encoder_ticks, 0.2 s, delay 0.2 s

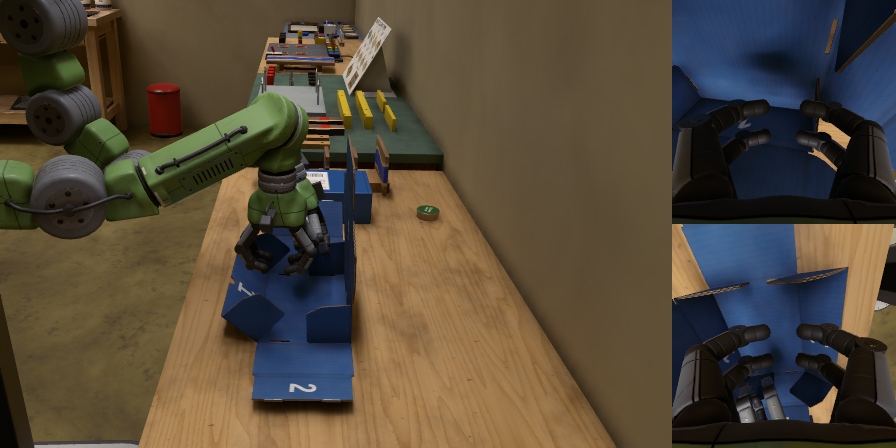R joints -16 -11 81 43 122 147 -33, 499 -71 107, 1 3 -100, -99 16 0, 25, tips 18 -21 131, 18 20 131, -18 20 131, -18 -20 131. L joints -13 5 30 86 144 122 61, 573 53 67, 34 -19 -92, 8 98 -17, 29, tips 19 23 131, 18 -22 131, -18 -22 131, -18 22 130. Torso joints 674. Base. Camera 517 -962 603, 8 90 -42, 100 -7 4
1865,1926,2965,2541,3438,3719,1670,25,18,-21,131,18,20,131,-18,20,131,-18,-20,131,1895,2100,2386,3030,3686,3437,2740,29,19,23,131,18,-22,131,-18,-22,131,-18,22,130,674,0,0,2048

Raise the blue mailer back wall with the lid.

1886,1899,2952,2607,3431,3771,1820,28,18,-22,131,18,22,130,-18,22,131,-18,-22,131,1900,2101,2377,3028,3703,3420,2746,32,18,26,133,18,-22,130,-18,-22,131,-18,22,130,674,0,0,2048
